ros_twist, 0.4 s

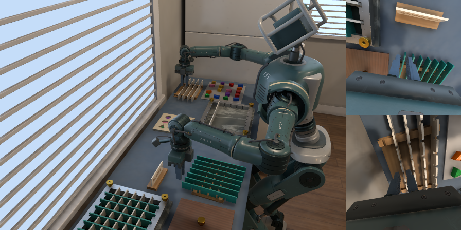R 594 -339 51, 0 0 -100, -100 0 0, 17. L 364 474 79, -1 0 -100, -7 -100 0, 17. Base. Camera 121 1239 799, 28 -81 -51, -95 -32 -1

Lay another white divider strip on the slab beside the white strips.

right_twist: {linear: {x: 0.000, y: -0.001, z: -0.040}, angular: {x: 0.00, y: 0.00, z: 0.00}}
right_gripper: {position: 0.017}
left_twist: {linear: {x: 0.000, y: 0.000, z: 0.000}, angular: {x: 0.00, y: 0.00, z: 0.00}}
left_gripper: {position: 0.017}
cmd_vel: {linear: {x: 0.000, y: 0.000}, angular: {z: 0.000}}
